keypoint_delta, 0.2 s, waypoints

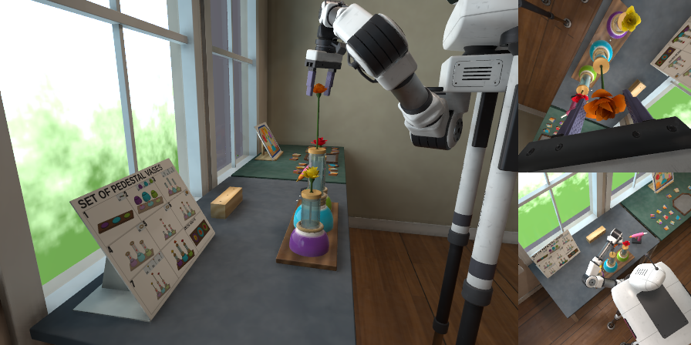R 189 0 1002, -10 98 14, -84 -1 -54, 64. Base. Camera 1255, 0 26 97, 100 0 0

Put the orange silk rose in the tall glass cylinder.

R499582499492499496507499506 B500500500
